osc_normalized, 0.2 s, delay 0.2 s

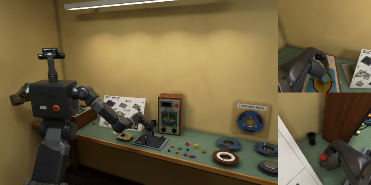R 425 -597 20, 48 15 -87, 30 -95 1, 12, tips 15 28 124, 15 66 126, 7 44 74, -10 40 66, -21 39 59. L 487 121 241, 13 -75 -64, -99 -17 0, 15, tips 16 -32 124, 24 -63 125, 6 -62 124, -10 -43 56, -22 -42 51. Base. Camera -1314 -908 836, 94 21 -26, 21 -98 -2

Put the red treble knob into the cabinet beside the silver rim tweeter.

[0.000, 0.000, 0.000, 0.000, 0.000, 0.000, 1.00, 0.006, 0.055, -0.015, 0.013, -0.050, -0.015, 0.000, 0.000, -0.019, 0.000, 0.000, -0.019, 0.005, 0.000, -0.019, 0.000, 0.000, 0.000, 0.000, 0.000, 0.000, 0.99, 0.000, 0.000, 0.000, 0.000, 0.000, 0.000, 0.000, 0.000, 0.000, 0.000, 0.000, 0.000, 0.000, 0.000, 0.000, 0.000, 0.000, 0.000]
